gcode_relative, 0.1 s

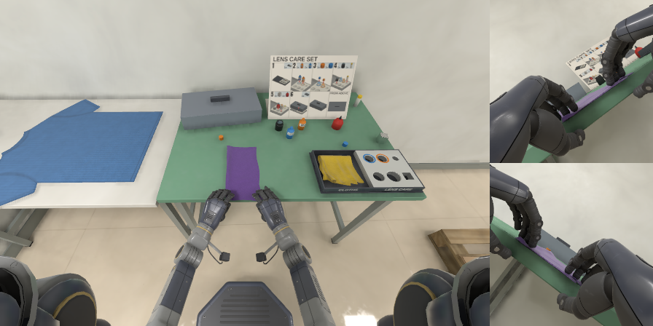R 447 -48 833, 74 34 -58, 52 25 82, 31, tips 16 24 124, 22 70 126, 4 70 126, -13 67 121, -28 91 109. L 448 60 834, 74 -35 -58, -52 24 -82, 28, tips 15 -26 124, 21 -69 125, 4 -69 126, -13 -68 122, -28 -70 109. Base. Head 0 52. Camera 107 0 1499, 62 0 -78, 0 -100 0

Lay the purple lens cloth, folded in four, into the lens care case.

T1 G91 G1 X-0.7 Y1.0 Z1.0 A0.0 B0.0 C0.0 S22.7
T1 M100 (thumb) -1.0 0.8 0.0
T1 M100 (index) -0.9 -1.7 -0.7
T1 M100 (middle) 0.0 -0.9 -0.6
T2 G91 G1 X-0.5 Y-0.5 Z0.8 A0.0 B0.0 C0.0 S21.2
T2 M100 (thumb) 0.1 -6.1 -0.9
T2 M100 (index) 0.0 3.0 -0.1
T2 M100 (middle) 0.0 2.2 -1.0
T2 M100 (ring) 0.0 1.0 0.0
T2 M100 (little) 0.0 0.9 0.0
